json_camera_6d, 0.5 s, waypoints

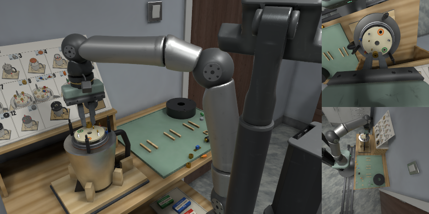R -224 42 768, 1 89 45, -87 23 -44, 17. Base. Camera 620, 0 -89 -45
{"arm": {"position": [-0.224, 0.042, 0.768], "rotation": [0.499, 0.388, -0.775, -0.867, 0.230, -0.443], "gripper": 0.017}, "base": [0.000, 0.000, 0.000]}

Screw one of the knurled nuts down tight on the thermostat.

{"arm": {"position": [-0.223, 0.042, 0.768], "rotation": [-0.592, 0.366, -0.718, -0.806, -0.262, 0.531], "gripper": 0.000}, "base": [0.000, 0.000, 0.000]}
